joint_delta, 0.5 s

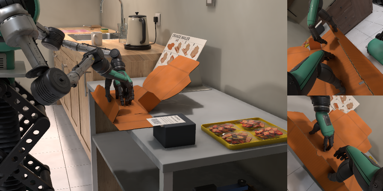R joints 23 32 -50 117 10 -71 41, 426 -42 836, 5 2 -100, 95 31 5, 60, tips 14 9 124, 21 84 125, 4 84 125, -12 85 122, -27 87 109. L joints 49 35 -63 77 92 -59 -68, 476 82 783, 2 -4 -100, 1 100 -4, 96, tips 15 16 121, 21 -104 125, 4 -108 124, -12 -107 122, -28 -104 102. Torso joints 299. Base. Camera 35 -1487 1249, 32 91 -26, 94 -33 0

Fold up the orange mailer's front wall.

R434598497591457602515490t502509500i500500500m500500500r500500500l500500500 L502489488481488495501500t501500500i500498500m501505503r500500500l500500500 B500500500
